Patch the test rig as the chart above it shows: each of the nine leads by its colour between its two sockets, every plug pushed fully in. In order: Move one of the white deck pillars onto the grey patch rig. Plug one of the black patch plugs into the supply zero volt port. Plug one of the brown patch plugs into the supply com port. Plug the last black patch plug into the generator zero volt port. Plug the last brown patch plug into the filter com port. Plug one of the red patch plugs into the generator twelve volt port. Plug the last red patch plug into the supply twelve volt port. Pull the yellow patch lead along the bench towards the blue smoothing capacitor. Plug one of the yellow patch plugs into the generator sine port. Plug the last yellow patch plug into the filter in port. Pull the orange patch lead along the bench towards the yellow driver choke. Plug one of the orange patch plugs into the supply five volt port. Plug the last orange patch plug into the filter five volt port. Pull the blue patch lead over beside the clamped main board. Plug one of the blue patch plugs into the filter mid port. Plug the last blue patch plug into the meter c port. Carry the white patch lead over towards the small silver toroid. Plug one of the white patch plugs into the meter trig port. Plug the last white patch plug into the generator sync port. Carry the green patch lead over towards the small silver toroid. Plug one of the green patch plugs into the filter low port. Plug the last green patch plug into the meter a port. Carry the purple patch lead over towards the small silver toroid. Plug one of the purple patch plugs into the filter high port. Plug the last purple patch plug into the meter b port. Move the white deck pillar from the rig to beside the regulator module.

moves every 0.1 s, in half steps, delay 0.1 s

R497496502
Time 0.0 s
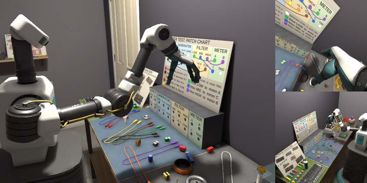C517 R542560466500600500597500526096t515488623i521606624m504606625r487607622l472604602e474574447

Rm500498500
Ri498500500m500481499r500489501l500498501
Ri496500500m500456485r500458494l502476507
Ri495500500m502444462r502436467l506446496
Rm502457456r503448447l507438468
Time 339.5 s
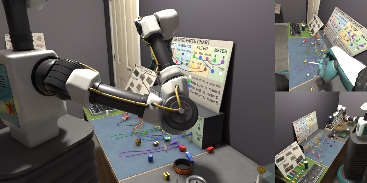C517 R509546463470595504529505596000t518536606i520548608m507544567r490542559l479540554e521560385

R409498532506464515500t500502499i500497497
R419496528505466516500
R432496523504470515500m500500501r500500501l500500501
R443496520502476513500
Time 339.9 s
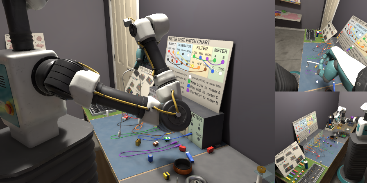C517 R492546468460592499505503600000t518536606i520549608m507544567r490542559l479540554e520568400

R456496515503482510500
R470496510503488508500
R481498504
R491498502
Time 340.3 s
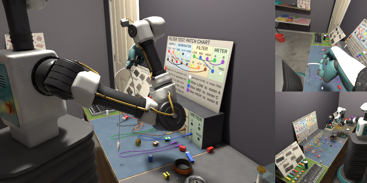C517 R484546471455589496493501600000t518536606i520549608m507544567r490542560l478540555e518572409

hold
hold
hold
hold
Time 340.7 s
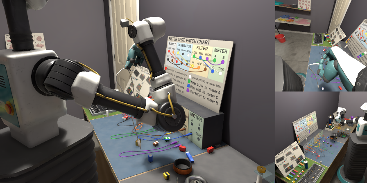C517 R484546471454589496493501600000t518536606i520549608m507544567r490542560l478540555e518573409

R495498504
hold
hold
R498496501
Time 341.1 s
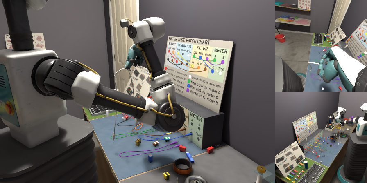C517 R484547471454589496493501600000t518536606i520549608m507544567r490542560l478540555e517573410

hold
hold
hold
hold
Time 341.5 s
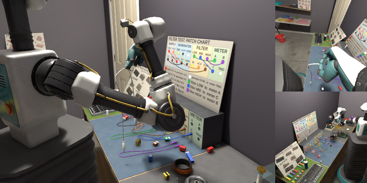C517 R484546471454589496493501600000t518536606i520549608m507544567r490542560l478540555e517573410

hold
hold
hold
hold
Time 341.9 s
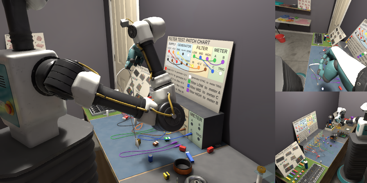C517 R484546471454589496493501600000t518536606i520549608m507544567r490542560l478540555e517573410

hold
hold
hold
hold
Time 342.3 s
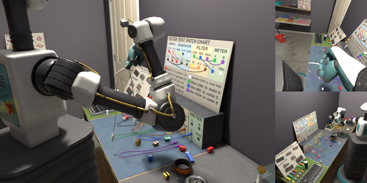C517 R484546471454589496493501600000t518536606i520549607m507544567r490542560l478540555e517573410

B503505504
B508518514
B515532525
R487498520497498500500 B519543533
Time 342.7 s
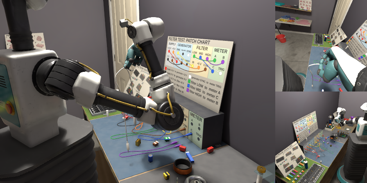C517 R482546475454589496491500600000t518536606i520549608m507544567r490542560l478540555e516573415

B521547535
B520543532
B515531524
B508516513
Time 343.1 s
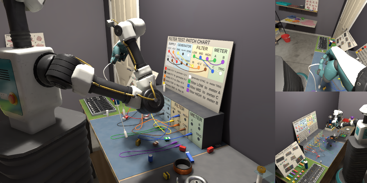C517 R463547505456589489480502598000t518536606i520549608m507544568r490542560l478540555e506574445

B506508508
R512496479 B513513514
B524524524
B533532531
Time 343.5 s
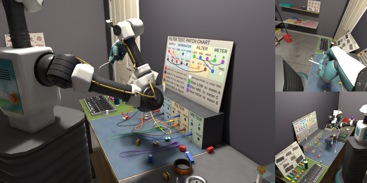C517 R462546507455589489477500597000t518536606i520549608m507544568r490542560l478540555e505572452

B536536533
B532533530
B524524523
B512512512
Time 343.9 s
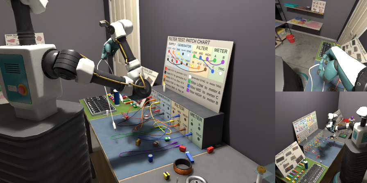C517 R447547540457589483468502595000t518536606i519549608m507544568r490542560l478540555e496574485

hold
hold
hold
hold
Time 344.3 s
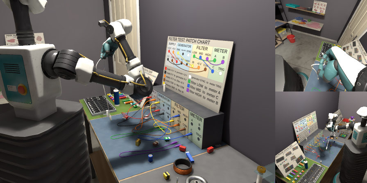C517 R448546537457589484467501594000t518536606i519549608m507544568r490542560l478540555e497572486

hold
hold
hold
hold
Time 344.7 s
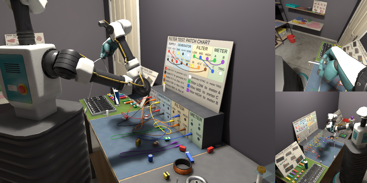C517 R447546540457589483466501594000t518536606i520549607m507544568r490542560l478540555e495573490

hold
hold
hold
hold
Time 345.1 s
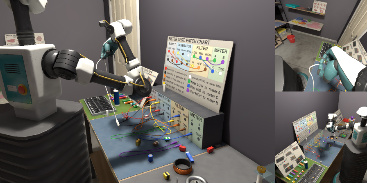C517 R448546539457589484467501594000t518536606i519549607m507544568r490542560l478540555e495573489

hold
hold
hold
hold
